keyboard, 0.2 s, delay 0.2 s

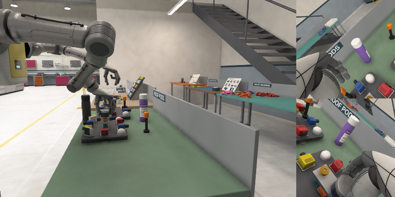R -246 231 1040, 0 100 1, 85 -1 52, 40, tips 14 21 134, 27 77 136, 7 78 136, -11 47 60. L -270 90 1390, 0 100 0, -100 0 5, 45, tips 14 -20 134, 26 -81 136, 7 -82 136, -11 -43 71. Base. Camera 349, 0 15 99, 100 1 0

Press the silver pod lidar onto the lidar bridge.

R> r2 z10 thumb -1 -3 1 index 0 4 0 middle 0 4 0 ring 0 -1 4
